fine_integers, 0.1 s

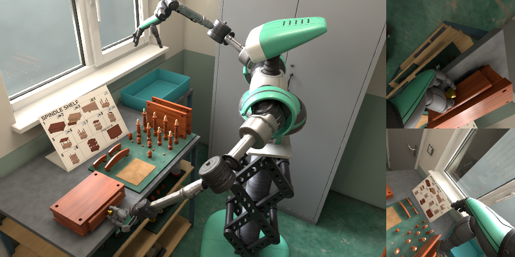R 556 -169 570, 0 0 -100, 100 0 0, 96, tips 15 -12 123, 21 106 124, 4 106 125, -13 107 122, -28 104 102. L 596 380 49, 92 -38 -7, 7 -3 100, 7, tips 5 -32 124, 25 -63 125, 7 -45 69, -10 -42 62, -22 -41 55. Base. Camera 163 1240 1112, 10 -82 -57, -99 -14 3
55579,-16867,57038,-22168,-22194,-22,9600,1492,-1202,12307,2112,10564,12424,394,10632,12533,-1256,10667,12163,-2815,10435,10223,59575,38001,4882,14298,9608,8894,714,488,-3209,12393,2525,-6339,12490,661,-4508,6902,-1002,-4181,6210,-2209,-4111,5515,0,0,0

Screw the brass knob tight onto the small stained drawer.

55580,-16862,57044,-22167,-22196,-21,9600,1492,-1200,12307,2112,10562,12425,393,10631,12533,-1256,10666,12164,-2815,10434,10224,59602,38009,4941,14297,9610,8902,1294,1719,-2916,12342,1509,-6581,12436,658,-4507,6912,-1004,-4181,6180,-2190,-4111,5516,-1,-1,0
